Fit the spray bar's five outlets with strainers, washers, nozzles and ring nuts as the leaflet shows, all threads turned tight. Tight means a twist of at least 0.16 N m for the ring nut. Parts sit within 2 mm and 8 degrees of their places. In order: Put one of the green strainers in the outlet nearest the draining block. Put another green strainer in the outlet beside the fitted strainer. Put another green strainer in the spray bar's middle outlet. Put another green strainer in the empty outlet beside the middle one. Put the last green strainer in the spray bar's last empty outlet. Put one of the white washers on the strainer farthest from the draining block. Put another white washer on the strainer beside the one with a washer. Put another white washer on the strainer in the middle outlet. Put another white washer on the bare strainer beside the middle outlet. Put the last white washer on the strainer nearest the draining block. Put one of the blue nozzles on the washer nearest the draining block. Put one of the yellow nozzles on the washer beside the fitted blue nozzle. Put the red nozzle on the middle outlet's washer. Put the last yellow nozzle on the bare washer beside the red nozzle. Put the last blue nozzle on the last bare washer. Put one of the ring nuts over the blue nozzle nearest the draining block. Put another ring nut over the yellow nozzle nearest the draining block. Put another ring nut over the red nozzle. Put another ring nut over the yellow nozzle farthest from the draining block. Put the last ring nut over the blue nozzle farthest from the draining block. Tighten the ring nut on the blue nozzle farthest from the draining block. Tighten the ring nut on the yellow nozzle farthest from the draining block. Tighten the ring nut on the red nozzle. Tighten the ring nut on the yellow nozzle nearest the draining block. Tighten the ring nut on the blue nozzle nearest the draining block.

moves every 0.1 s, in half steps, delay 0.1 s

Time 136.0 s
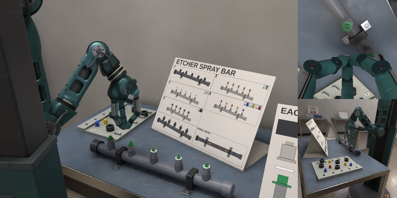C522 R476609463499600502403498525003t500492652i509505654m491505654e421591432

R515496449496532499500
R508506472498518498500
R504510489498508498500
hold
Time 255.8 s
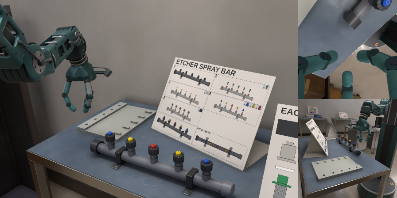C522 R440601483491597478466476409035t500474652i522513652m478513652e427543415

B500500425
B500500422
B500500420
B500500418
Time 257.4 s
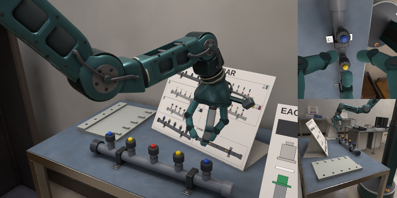C522 R531601421478597491411476461035t500474652i522513652m478513652e473543383

hold
hold
hold
hold
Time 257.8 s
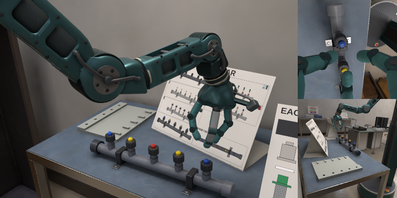C522 R532601419478597491410476462035t500474652i522513652m478513652e474543382

hold
R500496500t500497500i503502500m497502500
R500498500
R500518498i502501500
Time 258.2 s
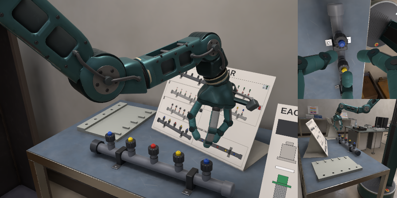C522 R532601419478597491410476462038t500473652i524514652m477513652e474543382

R499542496
R499560496498500500500
R502564498
R500556500
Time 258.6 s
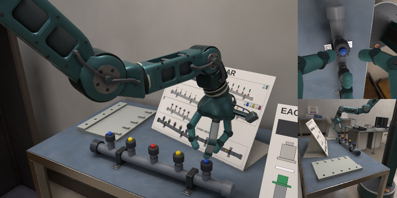C522 R532610419477597490411475462041t500471652i525514652m475514652e474543382

R500544500
R500528502
R500516500
R500508500
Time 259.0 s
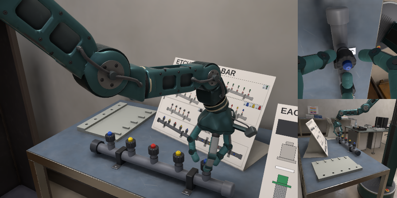C522 R532619419477597490411475463041t500471652i525514652m475514652e476541383

hold
hold
hold
R500500500500502500500t500504500i496498500m504498500
R500500500500512500500
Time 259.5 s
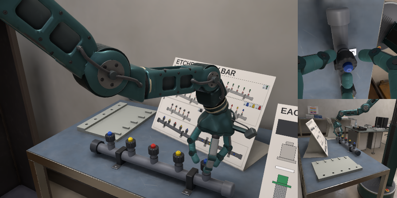C522 R532619419478597491411476462041t500471652i525514652m475514652e476541383

R500500498500550500500t500504500i496497500m504498500
R499500496500590500500t500504500i496497500m504497500
R499500496500612500500t500499500i496497500m504498500
R497500497500620500500t500499500i496497500m504497500
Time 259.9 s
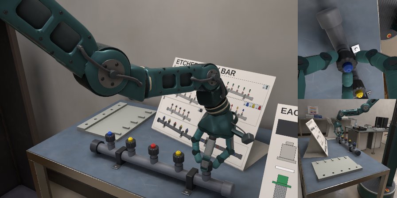C522 R532619419476597499403476496032t500475653i520512653m479512653e476541384

R497500497498620500500i495497500m500500499
R498500498498618498500t500505498i496498498m505497497
R498500498498620500500t500513495i488493492m515491492
R500500500500620500500t500519492i480488487m524486487
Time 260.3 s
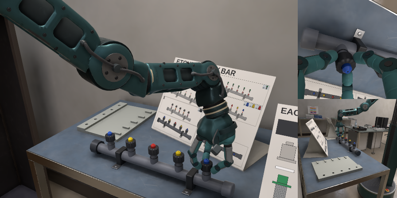C522 R532620418484597518435476572029t500474652i517510653m480512653e478538386

R498498500500620500500t500520491i478487486m526485485
R498498500500620500500
R498498498500620500500
R498498498500618502500t500518492
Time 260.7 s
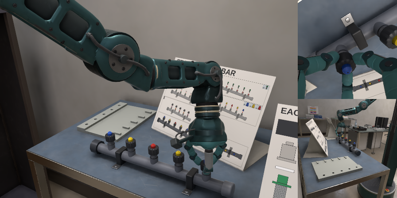C522 R532620419502597524505476597026t500476652i515509651m481511652e481535388

R498498500500620502500
R498498500502620502500
R498498498502620500500
R498498498502620500500
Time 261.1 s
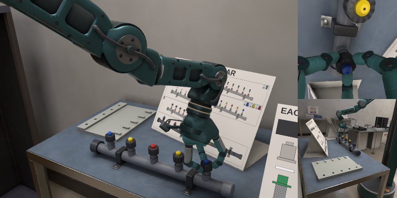C522 R532620419522597511584476549026t500477652i516509651m481511652e484532388

R496498501502620500500
R497498503502620500500
R498498500502622500500
R498498500504622499500
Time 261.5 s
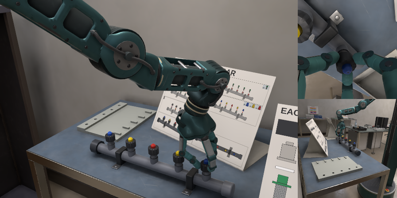C522 R533620419523597490590475466026t500477652i516509652m481511652e483534386

R498498502504620499500
R498498502502620500500
R498498502502620498500i477488486m525487485
R498498502502620498500i477488486m525487485
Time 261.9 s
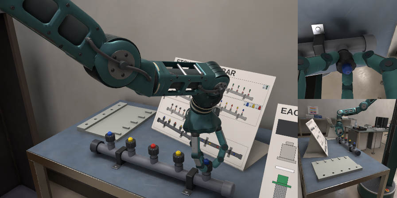C522 R533620418507597476530475408026t500476652i516509652m482511652e481537384

R498498502502620498500i478488486m525487485
R500498502500614498500i478488486m525487485
R498498502500576498500i478488486m525487485
R499498504502532498500i478488486m525487485
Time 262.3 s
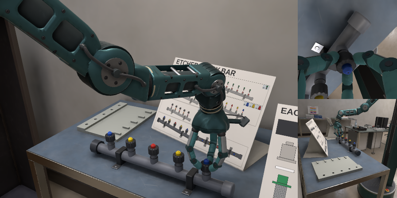C522 R533620418486597479449475418026t500476652i516509652m482511652e478540383

Ri478488486m525488485
Ri478488486m526488485
R499498504500498498500t500516493i481490488m522489487
Rt500507498i492496496m510495496
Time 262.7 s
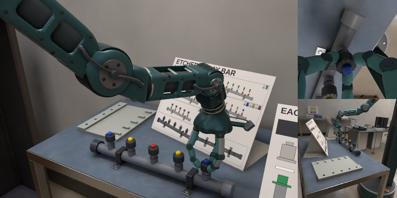C522 R533620418484597482437476426026t500476652i516509652m482511652e477541383

R497498505500492500500t500499500i501500500m499500500
R497498505500458500500t500499500
R497498505500416500500t500499500i501500500m498501500
R497498505500390500500t500498500i501500500m498501500
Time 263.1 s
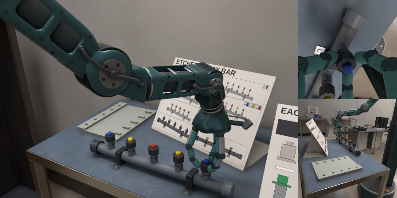C522 R532620418486597479448475419030t500474652i518511653m481511653e477541383

R497500505502382500500t500496499i503502499m496503500
R497500503502380502500t500496500i506503499m495503500
R498500498500380502500t500498500i506503499
R500498498500382500500t500501501
